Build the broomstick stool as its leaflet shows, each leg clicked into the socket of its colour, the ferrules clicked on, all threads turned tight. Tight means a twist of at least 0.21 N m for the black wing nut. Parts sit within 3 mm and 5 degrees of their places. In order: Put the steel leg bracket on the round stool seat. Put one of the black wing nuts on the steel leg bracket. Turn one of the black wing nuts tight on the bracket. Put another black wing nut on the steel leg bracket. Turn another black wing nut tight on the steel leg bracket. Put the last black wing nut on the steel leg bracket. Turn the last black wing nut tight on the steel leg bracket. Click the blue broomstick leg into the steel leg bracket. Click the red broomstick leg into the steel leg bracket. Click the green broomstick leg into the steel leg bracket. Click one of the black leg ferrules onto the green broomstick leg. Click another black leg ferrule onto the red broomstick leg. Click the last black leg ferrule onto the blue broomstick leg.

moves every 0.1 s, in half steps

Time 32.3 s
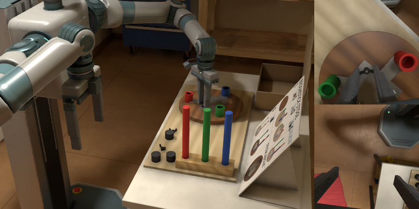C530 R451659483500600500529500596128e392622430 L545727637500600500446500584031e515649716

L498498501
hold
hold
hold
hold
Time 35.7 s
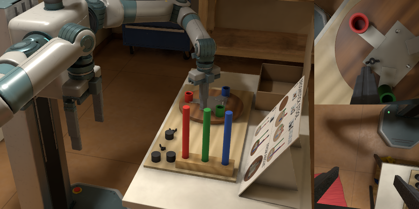C530 R451659483500600500529500596128e392622430 L542725630501600500584500554000e519645712

L462498554
L484500566
L516500564
L541500551
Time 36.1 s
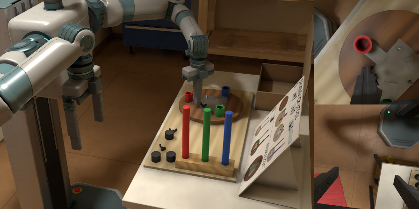C530 R451659483500600500529499596128e392622430 L539725640501600499584500554000e512644720

L560500526
L564498497
L555498466
L540498446e541504444
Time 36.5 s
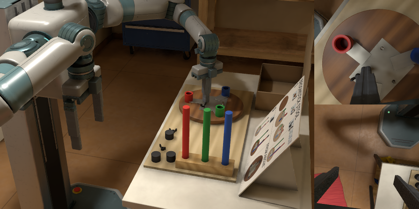C530 R451659483500600500529500596128e392622430 L549726642500600500584501554000e514644718

L514498435e540504442
L486498436e533504450
L458496452
L439496472
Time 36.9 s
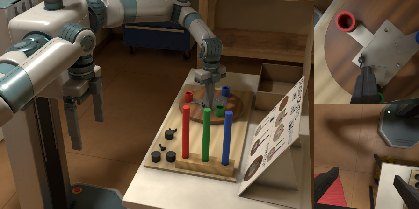C530 R451659483500600500529500596128e392622430 L549725631500600500584500554000e520645710

L433498504
L437500531
L456500555
L479500566
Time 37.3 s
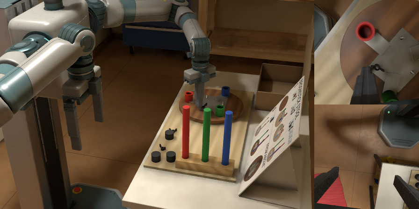C530 R451659483500600500529499596128e392622430 L539725634501600500584499554000e516645715

L510500564
L537500556
L555500531
L564498504e520492477
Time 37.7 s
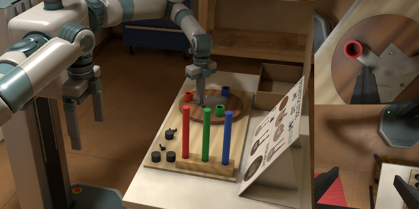C530 R451659483500600500529500596128e392622430 L543726644500600500584500554000e511644722

L559498471
L547498450
L515498441
L488498444
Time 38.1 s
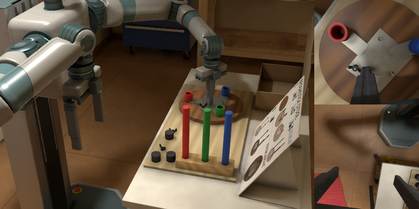C530 R451659483500600500529500596128e392622430 L551726637500600500584500554000e517644714

L479498461
hold
L493498495
hold
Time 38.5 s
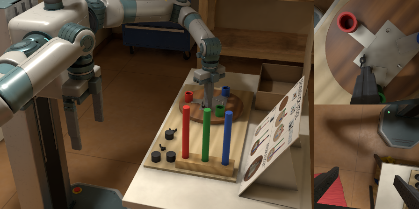C530 R451659483500600500529500596128e392622430 L549726632501600500584499554000e519645711

hold
hold
L477498489
L456498484
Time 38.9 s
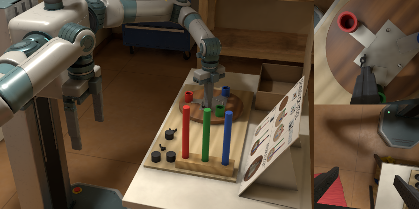C530 R451659483500600500529500596128e392622430 L548726632501600500584500554000e519645711

L440498496
L439500521
L455500549
L475500566
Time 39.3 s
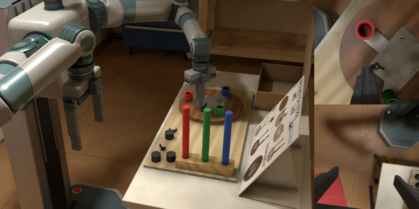C530 R451659483500600500529499596128e392622430 L539726633501600500584499554000e516645715

L504498567
L531500558
L553500534
L565500510e517492480
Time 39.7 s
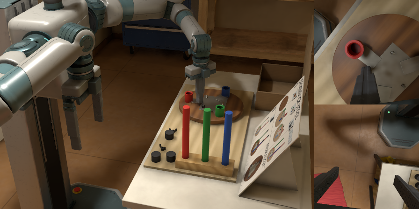C530 R451659483500600500529500596128e392622430 L542726643500600499584500554000e511644722

L560498477
L548496454
L525496438
L497498435
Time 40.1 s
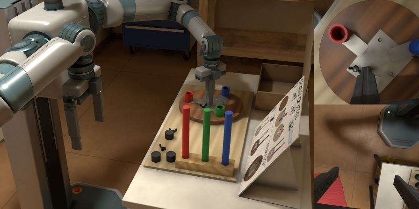C530 R451659483500600500529500596128e392622430 L551726637500600500584500554000e517644714

L466500445
L444498463
L434498493
L434498520
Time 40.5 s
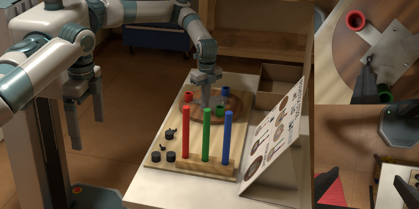C530 R451659483500600500529500596128e392622430 L544726630501600500584499554000e519646711

L450500547
L471500563
L500500567
L527500558e475486535
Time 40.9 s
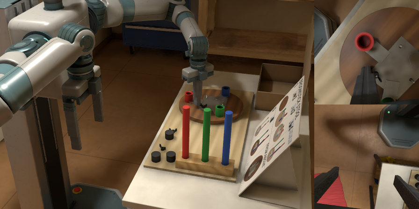C530 R451659483500600500529499596128e392622430 L538726639501600499584500554000e513645719

L548500534e496488506
L557498512
L543492497
L523484493
